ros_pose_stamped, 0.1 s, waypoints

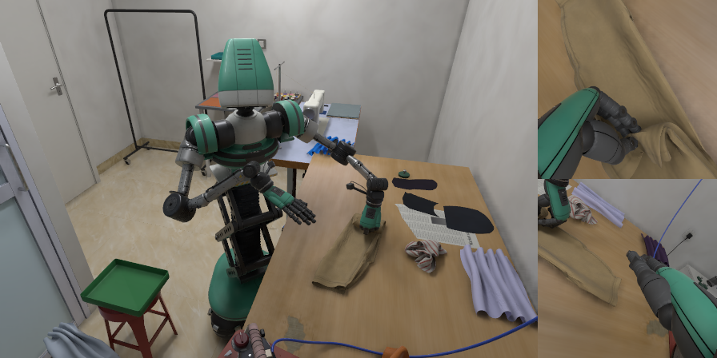R 467 -32 1005, 12 9 -99, 81 56 15, 30, tips 56 104 74, 27 144 97, 4 154 102, -18 145 98, -40 123 85. L 488 336 841, -29 37 -88, -54 69 47, 0, tips 13 -35 124, 25 -47 124, 6 -50 126, -11 -43 56, -22 -42 51. Base. Camera 1289 -510 1731, -77 38 -51, 45 89 -1
right_pose: {position: {x: 0.4665, y: -0.0318, z: 1.0053}, orientation: {x: 0.462, y: 0.884, z: 0.069, w: 0.034}}
right_gripper: {position: 0.0295}
right_thumb: {thumb_x: 0.0555, thumb_y: 0.1041, thumb_z: 0.0742}
right_index: {index_x: 0.0269, index_y: 0.1437, index_z: 0.0969}
right_middle: {middle_x: 0.0044, middle_y: 0.1536, middle_z: 0.1018}
right_ring: {ring_x: -0.0177, ring_y: 0.1447, ring_z: 0.0977}
right_little: {little_x: -0.0399, little_y: 0.1231, little_z: 0.0853}
left_pose: {position: {x: 0.4884, y: 0.3360, z: 0.8412}, orientation: {x: 0.316, y: -0.917, z: -0.231, w: 0.078}}
left_gripper: {position: 0.0000}
left_thumb: {thumb_x: 0.0130, thumb_y: -0.0350, thumb_z: 0.1240}
left_index: {index_x: 0.0254, index_y: -0.0469, index_z: 0.1243}
left_middle: {middle_x: 0.0062, middle_y: -0.0503, middle_z: 0.1262}
left_ring: {ring_x: -0.0105, ring_y: -0.0432, ring_z: 0.0557}
left_little: {little_x: -0.0218, little_y: -0.0415, little_z: 0.0510}
base: {forward: 0.0000, left: 0.0000, turn_left: 0.000}

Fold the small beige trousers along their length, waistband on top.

right_pose: {position: {x: 0.4667, y: -0.0318, z: 1.0052}, orientation: {x: 0.464, y: 0.883, z: 0.065, w: 0.034}}
right_gripper: {position: 0.0294}
right_thumb: {thumb_x: 0.0559, thumb_y: 0.1036, thumb_z: 0.0741}
right_index: {index_x: 0.0269, index_y: 0.1436, index_z: 0.0970}
right_middle: {middle_x: 0.0045, middle_y: 0.1537, middle_z: 0.1017}
right_ring: {ring_x: -0.0176, ring_y: 0.1448, ring_z: 0.0975}
left_pose: {position: {x: 0.4880, y: 0.3360, z: 0.8419}, orientation: {x: 0.316, y: -0.917, z: -0.231, w: 0.078}}
left_gripper: {position: 0.0009}
left_thumb: {thumb_x: 0.0193, thumb_y: -0.0702, thumb_z: 0.1068}
left_index: {index_x: 0.0188, index_y: -0.0339, index_z: 0.1172}
left_middle: {middle_x: 0.0041, middle_y: -0.0320, middle_z: 0.1143}
left_ring: {ring_x: -0.0108, ring_y: -0.0436, ring_z: 0.0554}
left_little: {little_x: -0.0214, little_y: -0.0415, little_z: 0.0510}
base: {forward: -0.0002, left: 0.0006, turn_left: -0.001}
